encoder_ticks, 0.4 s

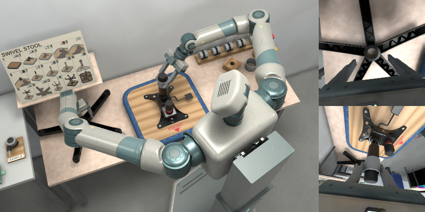R joints 83 42 -95 113 -83 45 -24, 551 -26 287, 1 65 -76, -100 2 0, 57. L joints 84 38 -120 59 104 -58 19, 712 418 91, 0 0 -100, 1 -100 0, 122. Torso joints 763. Base. Camera -286 512 1784, 42 -26 -87, -58 -82 -4
2989,2522,967,3331,1098,2561,1770,57,2998,2478,682,2717,3236,1384,2262,122,763,0,0,2048

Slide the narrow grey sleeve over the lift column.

2911,2506,938,3287,1042,2508,1733,53,2998,2478,682,2716,3236,1384,2261,122,763,0,0,2048
